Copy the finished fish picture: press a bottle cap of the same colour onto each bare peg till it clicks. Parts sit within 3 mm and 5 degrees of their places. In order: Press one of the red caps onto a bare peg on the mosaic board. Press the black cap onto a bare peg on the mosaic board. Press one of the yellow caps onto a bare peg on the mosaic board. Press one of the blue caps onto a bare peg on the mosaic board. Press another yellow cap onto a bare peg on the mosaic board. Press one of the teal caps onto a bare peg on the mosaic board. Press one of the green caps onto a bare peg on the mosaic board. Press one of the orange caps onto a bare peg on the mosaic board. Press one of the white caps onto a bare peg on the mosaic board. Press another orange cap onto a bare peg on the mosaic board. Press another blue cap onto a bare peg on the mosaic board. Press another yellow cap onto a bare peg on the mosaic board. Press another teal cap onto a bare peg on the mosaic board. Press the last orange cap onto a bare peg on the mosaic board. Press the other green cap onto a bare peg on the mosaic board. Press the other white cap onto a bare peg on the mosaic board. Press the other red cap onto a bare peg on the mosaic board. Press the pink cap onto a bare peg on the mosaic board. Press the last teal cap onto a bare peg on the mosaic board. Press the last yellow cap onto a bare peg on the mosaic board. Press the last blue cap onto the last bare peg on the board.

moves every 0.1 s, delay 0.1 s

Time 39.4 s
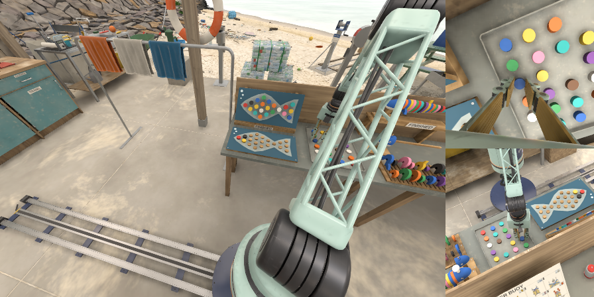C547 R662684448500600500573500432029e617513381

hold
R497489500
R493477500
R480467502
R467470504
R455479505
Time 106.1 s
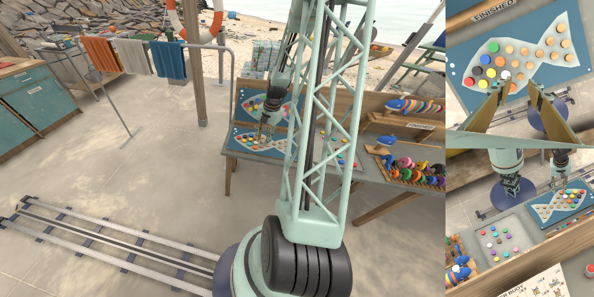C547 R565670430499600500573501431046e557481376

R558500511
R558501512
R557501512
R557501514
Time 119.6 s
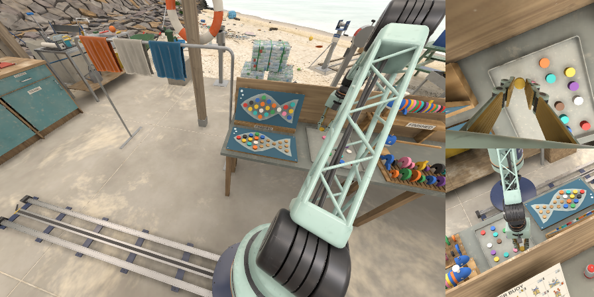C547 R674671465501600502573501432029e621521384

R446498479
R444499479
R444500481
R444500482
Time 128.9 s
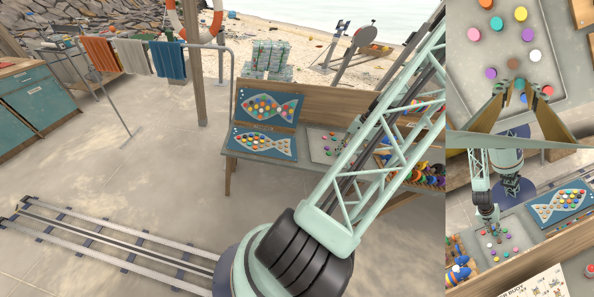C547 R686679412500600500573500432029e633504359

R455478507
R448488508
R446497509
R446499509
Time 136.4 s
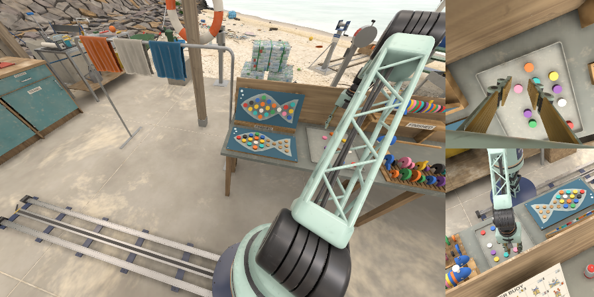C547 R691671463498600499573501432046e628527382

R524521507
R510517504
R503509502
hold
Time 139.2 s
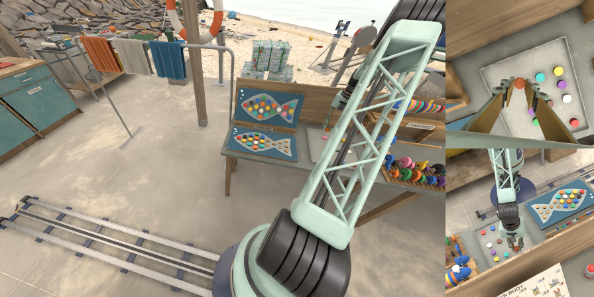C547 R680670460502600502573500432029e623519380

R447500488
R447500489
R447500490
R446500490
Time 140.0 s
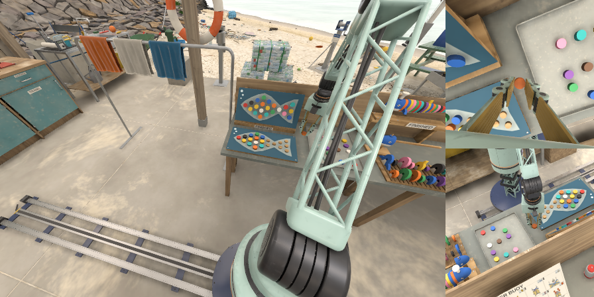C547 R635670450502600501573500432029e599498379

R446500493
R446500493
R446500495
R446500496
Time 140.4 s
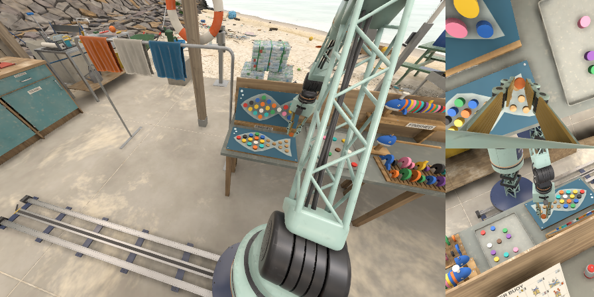C547 R612670447501600501573499432029e586492380

R446500496
R446502497
R449505498
R455509499
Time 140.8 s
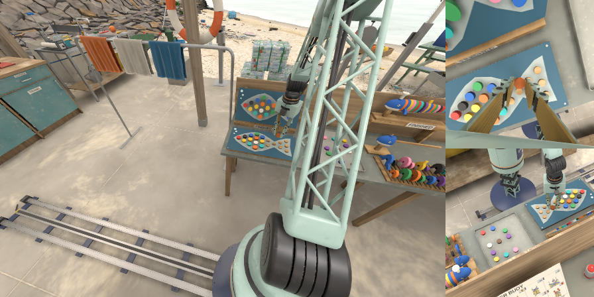C547 R590670446502600500573499432029e573488381

R468514499
R481515500
R493510500
R498504500
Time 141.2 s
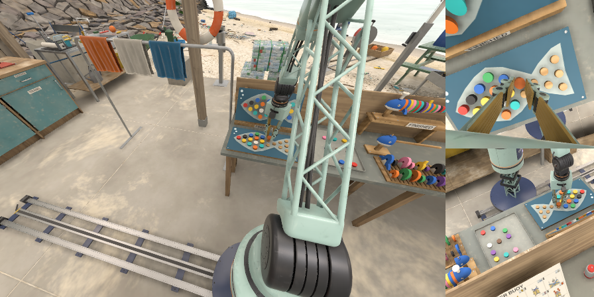C547 R578675445501600500573499432029e564490384

hold
hold
R500505500
R500509500
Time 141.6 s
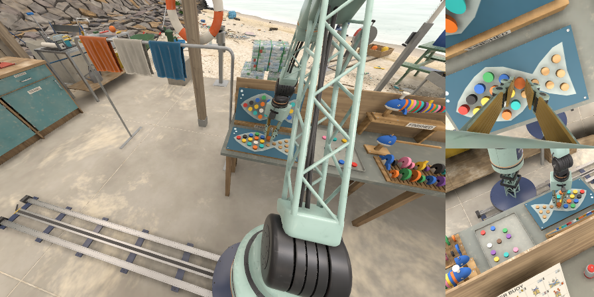C547 R578676445500600500573500432029e565491385

R500511501
R500508500
R500507500
R500508500
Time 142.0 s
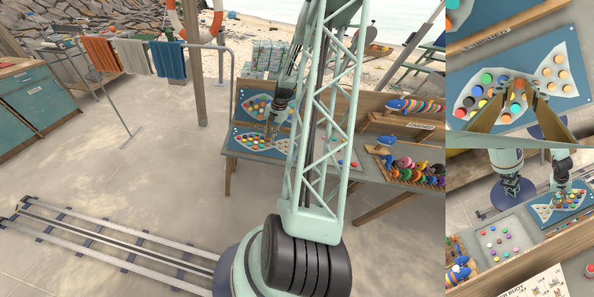C547 R578680445500600500573500432029e566493387

R500509500
R500508500
R500508500
hold
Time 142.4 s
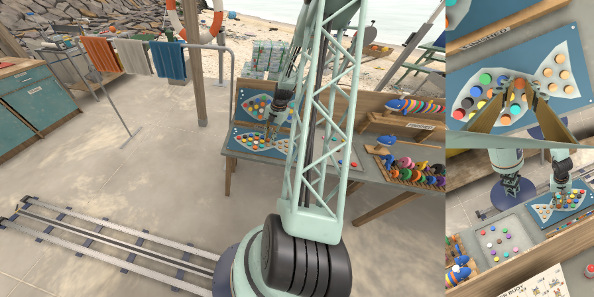C547 R578681445500600500573500432029e566494388

hold
R500503500
R500498500
R500497500
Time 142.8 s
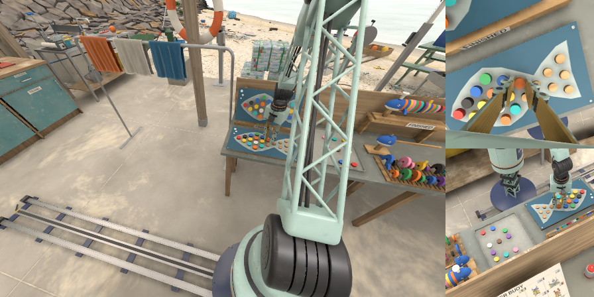C547 R578681445500600500573500432029e566494387

hold
hold
R500497500500500500510
R500497500500500500505
hold
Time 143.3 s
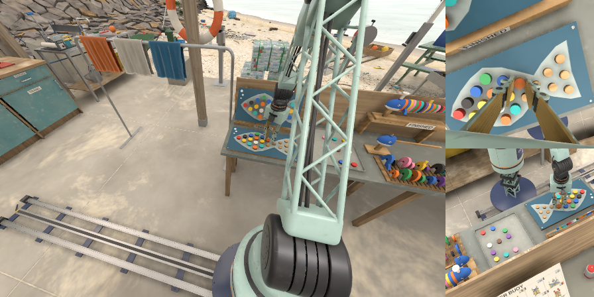C547 R578681445500600500573500432035e566494387

hold
hold
hold
hold
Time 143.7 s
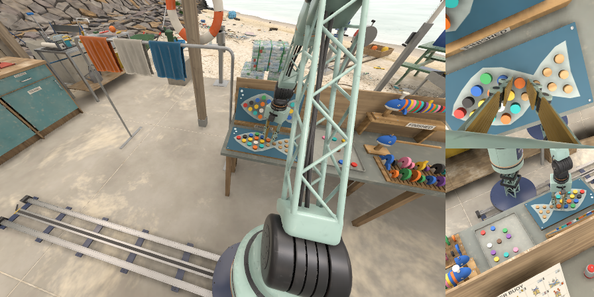C547 R578680445500600500573500432037e566493387

hold
R500496500
R500487500
R506479498500500500511
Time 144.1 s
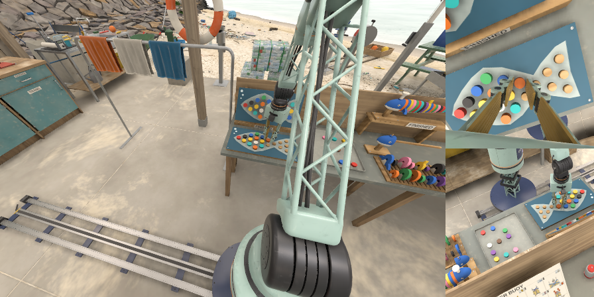C547 R578679445500600500573500432035e565493387

R517476495
R532481491
R544488487
R551495484
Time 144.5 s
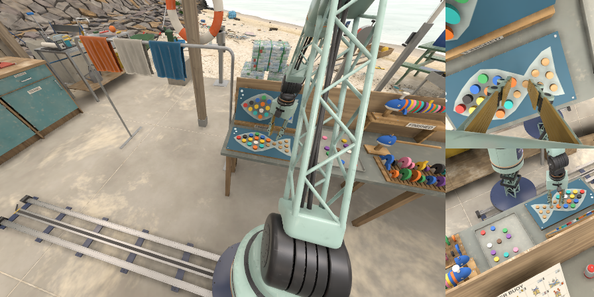C547 R587670443500600500573500432046e569487381

R553499484
R554500484
R553500484
R553501483
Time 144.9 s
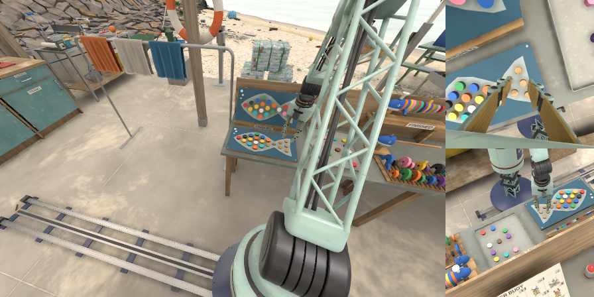C547 R609670436499600500573501432046e583487375

R553501484
R553501484
R552500484
R553499484
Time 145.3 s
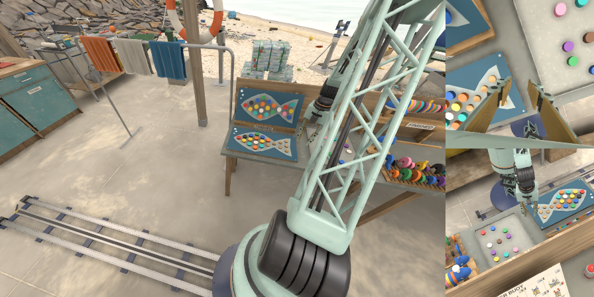C547 R631670429498600500573501432046e597488371

R553500484
R553501484
R553502485
R550506485
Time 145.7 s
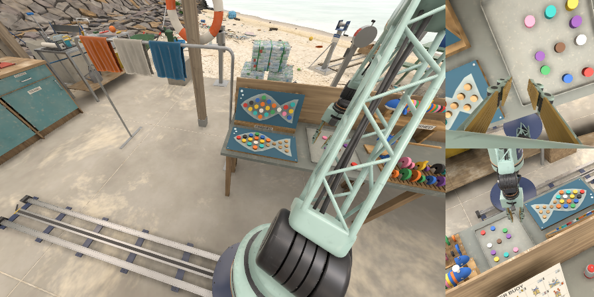C547 R653670423498600500573501432046e610491365

R546511486
R536516489
R522519493
R509516498
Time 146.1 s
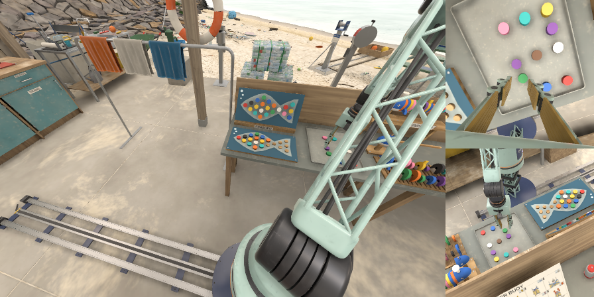C547 R670675417498600500573501432046e623497362

R502508500
R500502500
hold
hold
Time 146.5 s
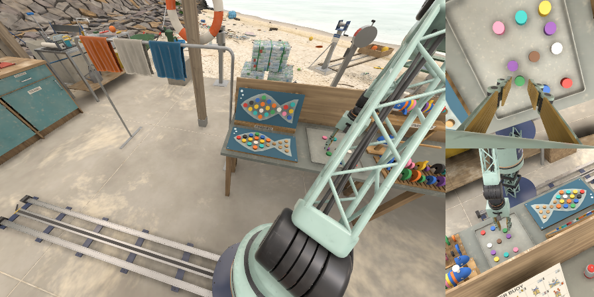C547 R672678417500600500573500432046e625500363

R500507500
R500513500
R500515500
R500510500500500500460
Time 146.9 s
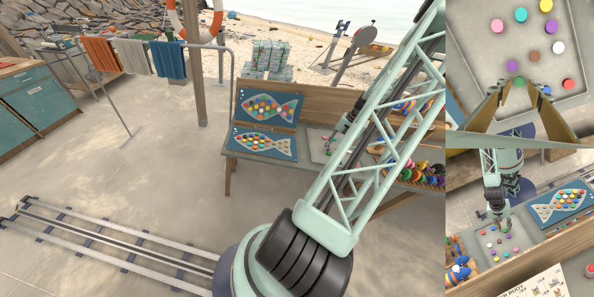C547 R672682417500600500573500432046e625501364

R500506500500500500460
R500504500500500500460
R500501500500500500467
R500501500
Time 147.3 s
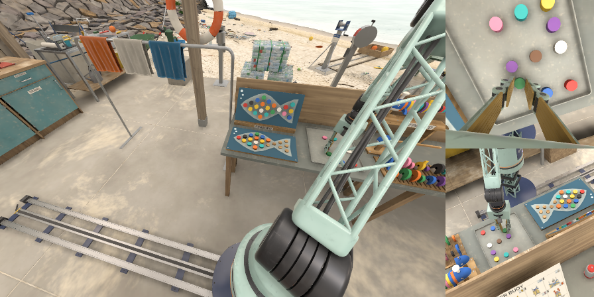C547 R672684417500600500573500432030e627503365

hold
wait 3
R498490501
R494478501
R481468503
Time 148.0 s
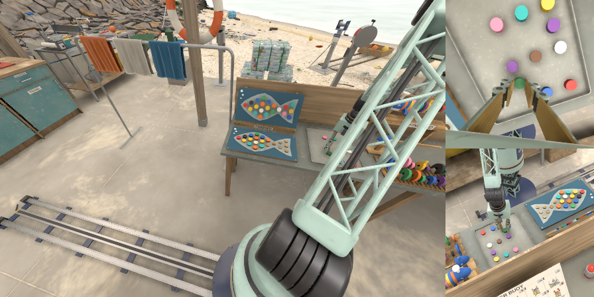C547 R671681417500600500573500432029e626503365

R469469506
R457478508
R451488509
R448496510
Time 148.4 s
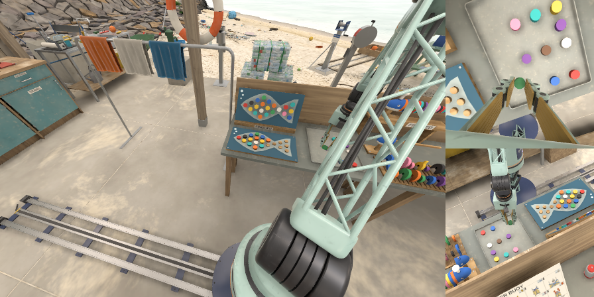C547 R658670420501600500573500432030e616492363

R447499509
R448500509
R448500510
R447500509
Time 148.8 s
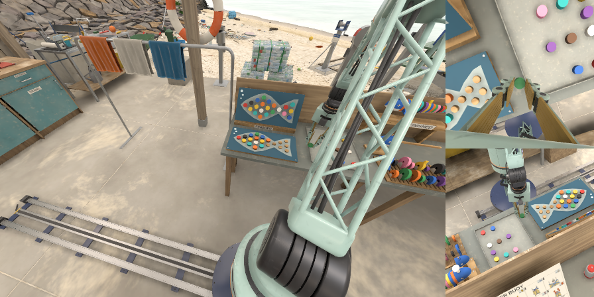C547 R636670423501600500573499432030e602487367

R447501510
R448501510
R448500509
R448500509
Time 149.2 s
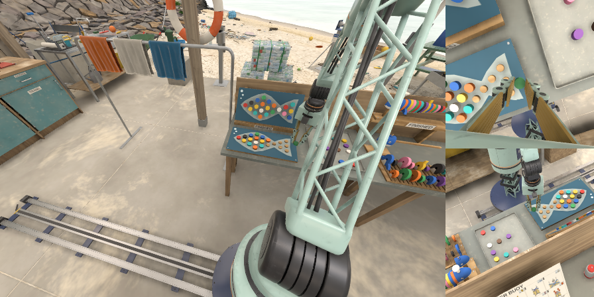C547 R614670427501600499573499432030e589485371

R448500510
R448501510
R448502509
R451505509
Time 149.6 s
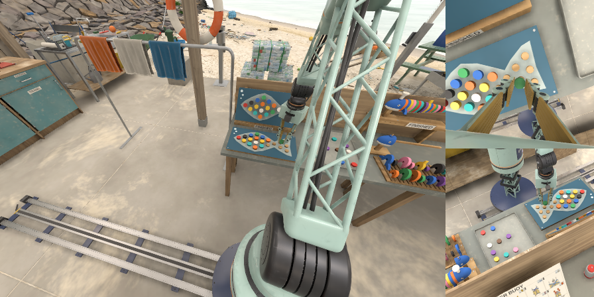C547 R592670431501600500573499432029e575483374

R456509508
R469514506
R482515503
R493510501
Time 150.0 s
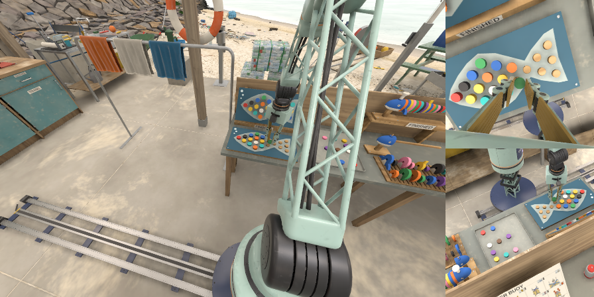C547 R576674434501600499573499432029e564485379

hold
hold
hold
R501506501
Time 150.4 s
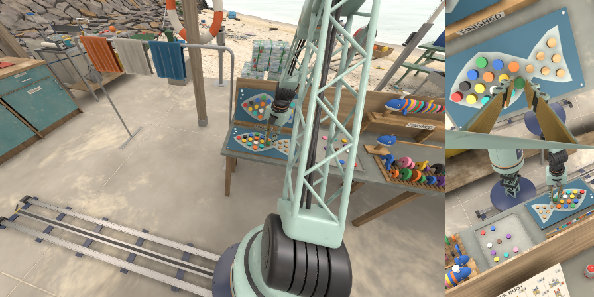C547 R575675434500600500573500432029e564486380

R501510501
R500511501
R500508500
R500508500
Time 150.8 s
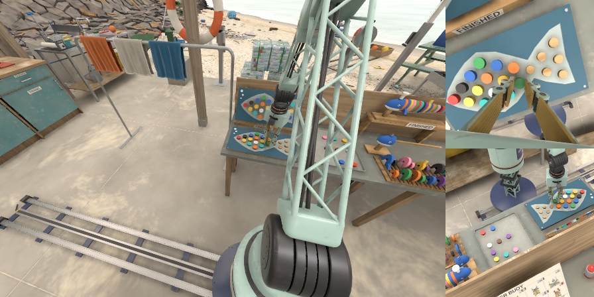C547 R575679434500600499573500432029e565488383

R500509500
R500508500
R500509500
R500509500500500500500
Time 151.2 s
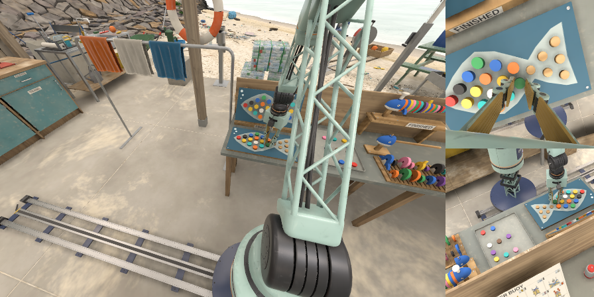C547 R575681434500600500573500432030e565490384

hold
hold
R500503500
R500498500
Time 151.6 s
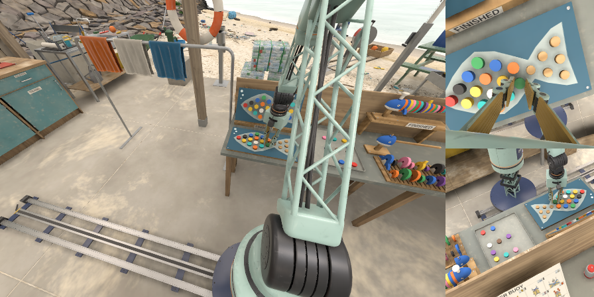C547 R575681434500600500573500432030e565490384

hold
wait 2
R500498500500500500510
R500498500500500500505
hold
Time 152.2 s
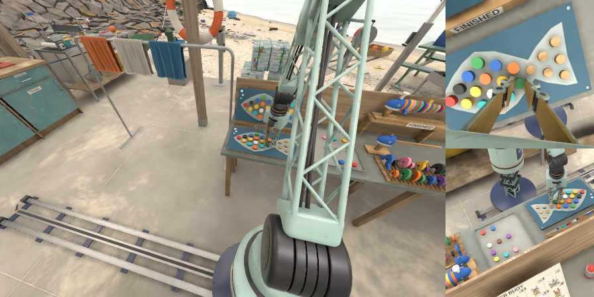C547 R575681434500600500573500432029e565490384

hold
R500495501
R500486501
R507478499500500500511
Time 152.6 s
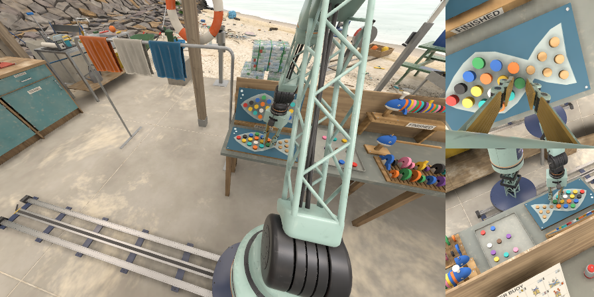C547 R575679434500600500573500432035e564489383

R518477498
R532482496
R545488496
R553495494
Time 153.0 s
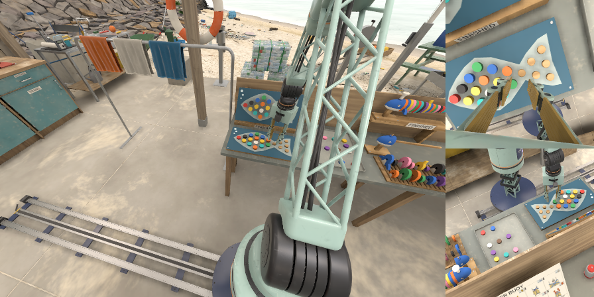C547 R584670433500600500573500432046e568484377

R556499495
R554500494
R554500494
R555501495
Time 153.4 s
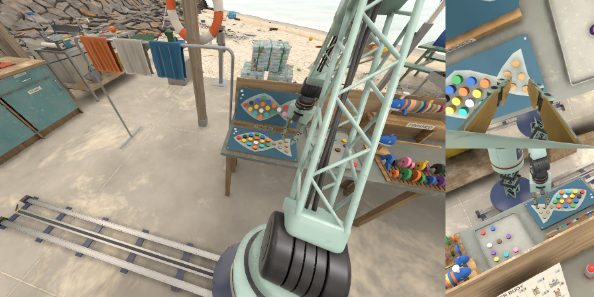C547 R607670431499600500573501432046e583485373

R555500494
R555500495
R555501494
R555501495
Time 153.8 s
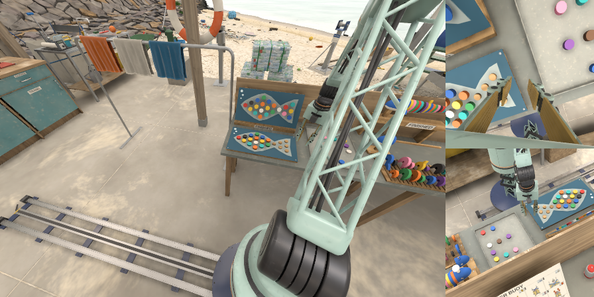C547 R630670429498600500573501432046e597488370

R554500494
R555500494
R555501494
R555501495
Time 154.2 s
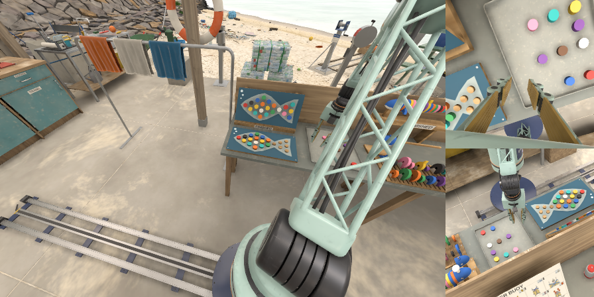C547 R653670426498600500573501432046e610492367

R554500495
R555501495
R555501495
R555501494
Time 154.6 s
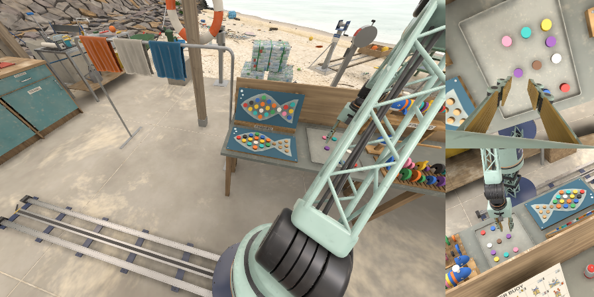C547 R676670424498600500573501432046e623498364

R554502495
R552506495
R548512495
R537517496
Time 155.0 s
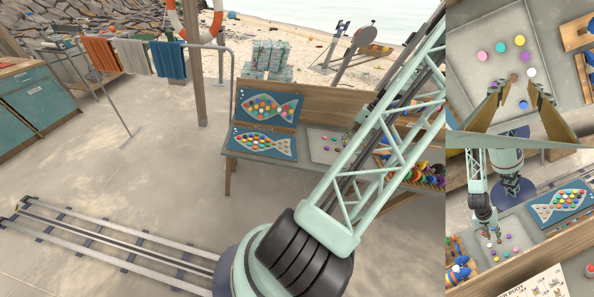C547 R698671422498600500573501432046e635507361

R522519499
R509516500
hold
hold
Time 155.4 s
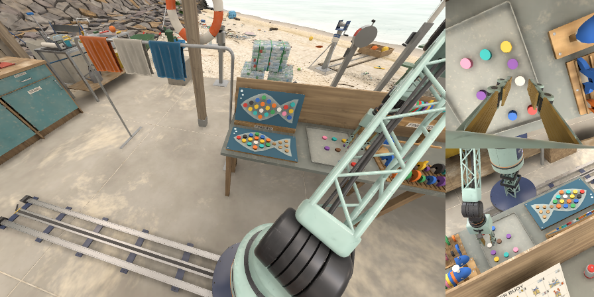C547 R706678421499600500573501432046e642515361

hold
hold
R500507500
R501513500
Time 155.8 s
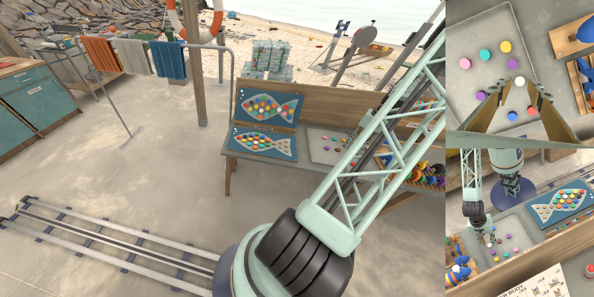C547 R706678422500600500573500432046e642515361

R501516500
R500511500500500500460
R500506500500500500460
R500503500500500500460
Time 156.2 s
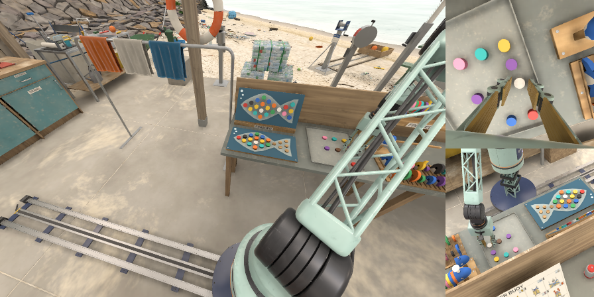C547 R707683421500600500573500432045e643518363

R500501500500500500460
hold
hold
hold
hold
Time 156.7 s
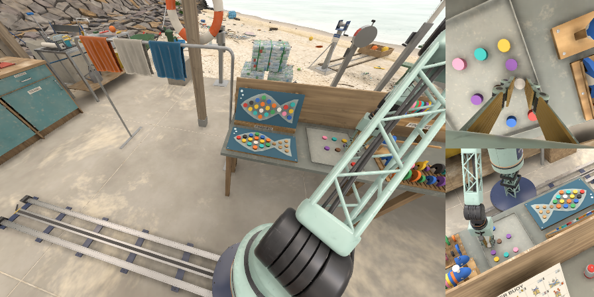C547 R706684422500600500573500432029e644519363

hold
R498488500
R493476501
R478467503
R462470505
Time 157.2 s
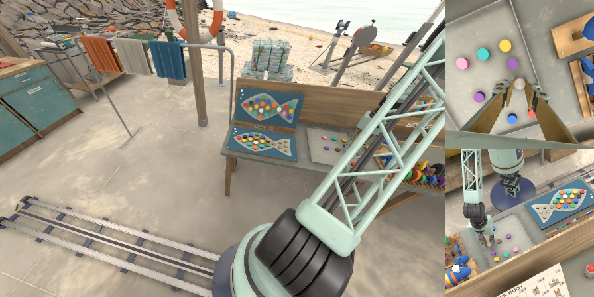C547 R705679422500600500573500432029e642515362

R450479507
R445488508
R442497508
R441500508
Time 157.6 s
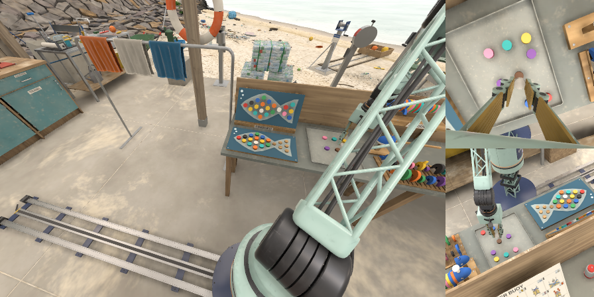C547 R687670424501600501573500432029e629502362

R442500508
R442501508
R442500508
R442500508
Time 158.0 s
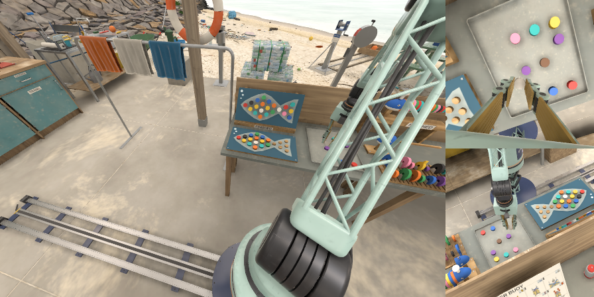C547 R663670427501600500573499432029e615495366

R442500508
R442500508
R442500508
R442501508
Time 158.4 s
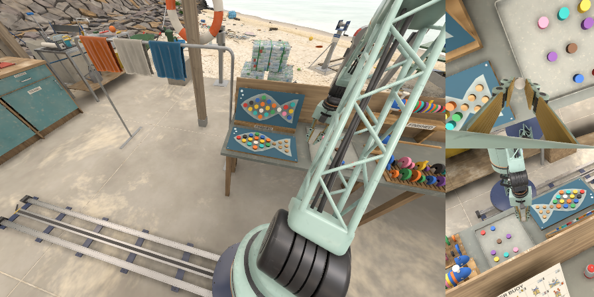C547 R639670430501600500573499432029e602490370

R442500508
R442500508
R441501508
R442502508
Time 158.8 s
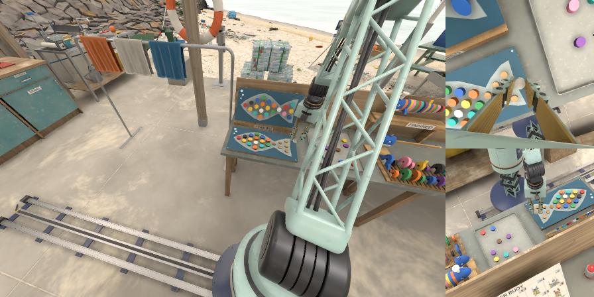C547 R614670433501600500573499432029e587487374

R446505508
R452509507
R465514505
R479515503
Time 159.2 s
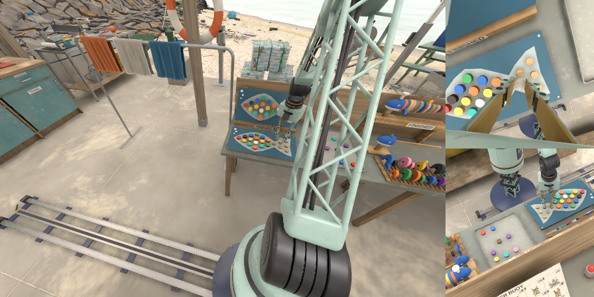C547 R592672436501600500573499432029e573486378

R491511501
hold
hold
hold
